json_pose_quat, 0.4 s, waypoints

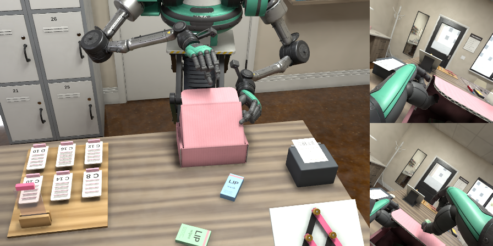R 461 36 250, 61 31 -73, 67 29 68, 35, tips 15 12 125, 15 82 126, 6 43 74, -10 41 66, -21 39 60. L 523 116 131, 77 -56 -32, -64 -71 -30, 16, tips 15 -25 124, 15 -68 126, 6 -44 75, -10 -41 66, -21 -39 60. Base. Camera 1628 -25 937, -80 -2 -60, -3 100 0
{"right": {"position": [0.461, 0.036, 0.250], "rotation": [0.184, 0.504, 0.782, 0.318], "gripper": 0.035, "thumb": [0.015, 0.012, 0.125], "index": [0.015, 0.082, 0.126], "middle": [0.006, 0.043, 0.074], "ring": [-0.010, 0.041, 0.066], "little": [-0.021, 0.039, 0.060]}, "left": {"position": [0.523, 0.116, 0.131], "rotation": [0.090, 0.724, -0.371, 0.574], "gripper": 0.016, "thumb": [0.015, -0.025, 0.124], "index": [0.015, -0.068, 0.126], "middle": [0.006, -0.044, 0.075], "ring": [-0.010, -0.041, 0.066], "little": [-0.021, -0.039, 0.060]}, "base": [0.000, 0.000, 0.000]}

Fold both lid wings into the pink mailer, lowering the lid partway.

{"right": {"position": [0.455, 0.066, 0.227], "rotation": [0.229, 0.471, 0.805, 0.279], "middle": [0.006, 0.043, 0.075], "ring": [-0.010, 0.041, 0.065]}, "left": {"position": [0.521, 0.118, 0.130], "rotation": [0.090, 0.726, -0.370, 0.573], "gripper": 0.017, "thumb": [0.015, -0.022, 0.124], "index": [0.014, -0.069, 0.124], "ring": [-0.010, -0.040, 0.065], "little": [-0.021, -0.039, 0.059]}}
